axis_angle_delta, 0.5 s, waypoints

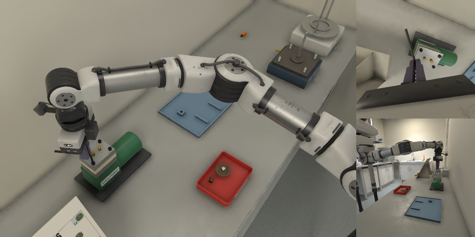R 833 254 174, -1 0 -100, 48 -88 0, 4. Base. Camera 379 533 866, 36 -55 -75, -82 -57 3

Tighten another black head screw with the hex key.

position: 0.2 -0.9 1.2; rotation: 0.00 0.00 1.00 24.0; gripper: 0.0
